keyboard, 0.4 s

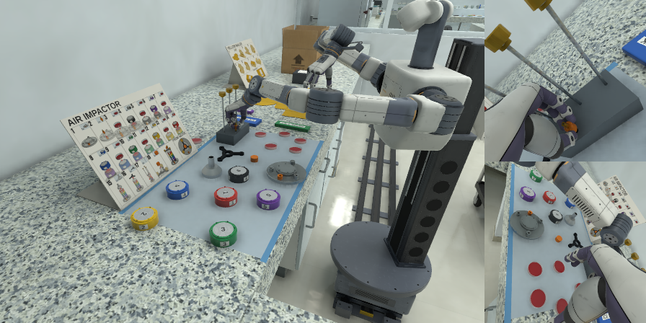R 299 344 1159, 0 100 0, -85 0 -53, 96, tips 15 -12 123, 23 106 124, 6 106 125, -10 40 66, -21 39 60. L -30 496 1185, -8 100 4, 87 8 -48, 7, tips 16 -34 124, 24 -57 125, 7 -54 125, -10 -40 62, -21 -40 56. Base. Camera 567, 0 49 87, 100 0 0

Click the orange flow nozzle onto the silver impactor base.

L> d43 r28 s42 e3 x7 thumb 0 -3 0 index -1 3 -1 middle -1 1 0 ring 0 0 -3 little -1 0 -3
